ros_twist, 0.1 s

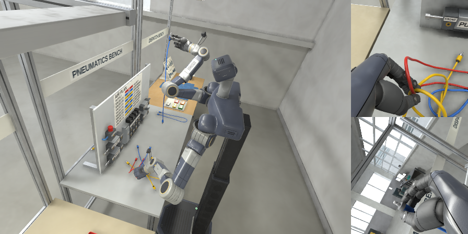R 419 -271 1784, 94 30 17, 31 -95 -4, 9, tips 14 35 124, 24 59 125, 6 59 125, -10 43 56, -22 42 51. L 422 140 963, 7 -52 -85, -84 -49 23, 2, tips 17 -33 125, 26 -46 124, 5 -52 124, -10 -43 56, -22 -42 51. Base. Camera 125 981 2047, 12 -82 -55, -96 -24 14

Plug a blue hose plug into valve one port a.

right_twist: {linear: {x: -0.024, y: -0.216, z: -0.025}, angular: {x: 0.11, y: -0.16, z: -0.51}}
right_gripper: {position: 0.000}
right_thumb: {thumb_x: 0.000, thumb_y: 0.000, thumb_z: 0.000}
right_index: {index_x: 0.000, index_y: 0.000, index_z: 0.000}
right_middle: {middle_x: 0.000, middle_y: 0.000, middle_z: 0.000}
right_ring: {ring_x: 0.000, ring_y: 0.000, ring_z: 0.000}
right_little: {little_x: 0.000, little_y: 0.000, little_z: 0.000}
left_twist: {linear: {x: 0.043, y: 0.008, z: -0.158}, angular: {x: 0.30, y: 0.02, z: -0.14}}
left_gripper: {position: 0.000}
left_thumb: {thumb_x: 0.000, thumb_y: 0.000, thumb_z: 0.000}
left_index: {index_x: 0.000, index_y: 0.000, index_z: 0.000}
left_middle: {middle_x: 0.000, middle_y: 0.000, middle_z: 0.000}
left_ring: {ring_x: 0.000, ring_y: 0.000, ring_z: 0.000}
left_little: {little_x: 0.000, little_y: 0.000, little_z: 0.000}
cmd_vel: {linear: {x: 0.000, y: 0.000}, angular: {z: 0.00}}
